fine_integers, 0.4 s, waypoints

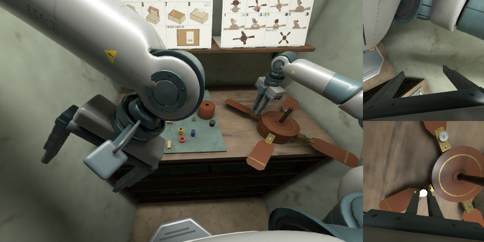R 575 -516 72, 0 1 -100, -100 -1 0, 23. L 276 147 290, 2 71 -70, 30 67 68, 128. Base. Camera 133 -18 556, 67 -13 -73, -19 -98 0
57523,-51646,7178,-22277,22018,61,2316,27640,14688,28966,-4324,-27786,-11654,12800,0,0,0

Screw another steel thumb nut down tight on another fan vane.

57549,-51626,7230,-21485,22791,74,39,27635,14683,28967,-4323,-27786,-11658,12800,19,-7,1
